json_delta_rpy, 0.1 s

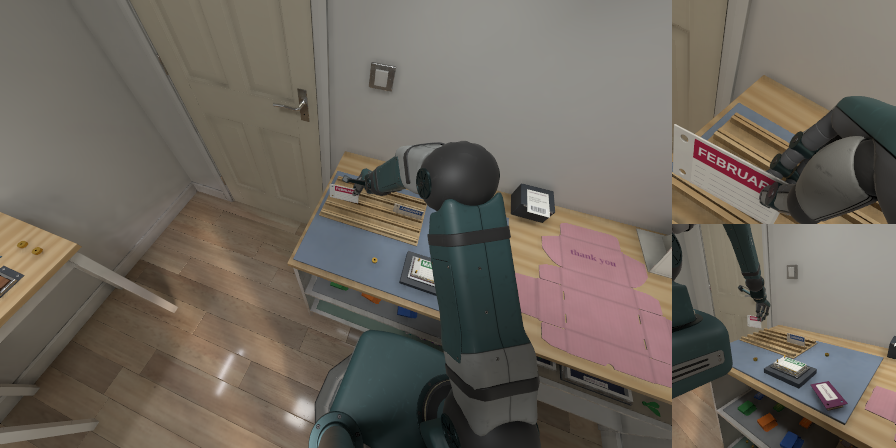R 574 406 148, -10 34 -93, 99 16 -4, 0, tips 16 41 124, 22 52 125, 4 51 125. Base. Head 26 57. Camera 2 204 875, 48 24 -84, 44 -90 0

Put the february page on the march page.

{"arm": {"position": {"x": -5.0, "y": -17.7, "z": 0.6}, "rotation": {"roll": -2.2, "pitch": 3.0, "yaw": -0.7}}}
